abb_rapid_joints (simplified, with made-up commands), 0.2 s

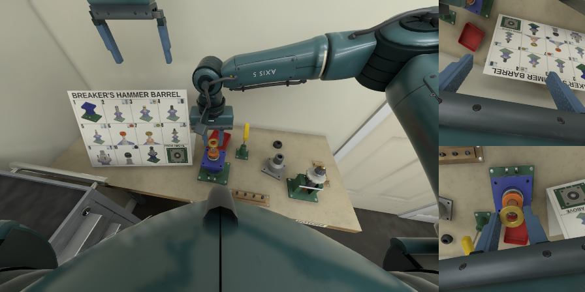R joints 104 10 -105 93 -78 77 -100, 422 21 190, 1 0 -100, -1 100 0, 35. L joints 130 30 -113 77 -57 97 -138, 499 185 407, 0 0 -100, 0 100 0, 110. Torso joints 400. Base. Head 0 50. Camera 106 0 544, 64 0 -77, 0 -100 0
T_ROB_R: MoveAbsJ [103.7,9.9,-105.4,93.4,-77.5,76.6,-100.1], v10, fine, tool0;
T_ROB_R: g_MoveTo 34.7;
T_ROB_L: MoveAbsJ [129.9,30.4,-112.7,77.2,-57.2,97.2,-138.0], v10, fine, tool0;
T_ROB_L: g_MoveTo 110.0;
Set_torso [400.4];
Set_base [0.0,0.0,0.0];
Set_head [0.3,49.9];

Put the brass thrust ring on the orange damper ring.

T_ROB_R: MoveAbsJ [102.6,9.7,-106.3,93.4,-78.6,75.6,-99.8], v60, fine, tool0;
T_ROB_R: g_MoveTo 0.8;
Set_head [0.2,49.8];
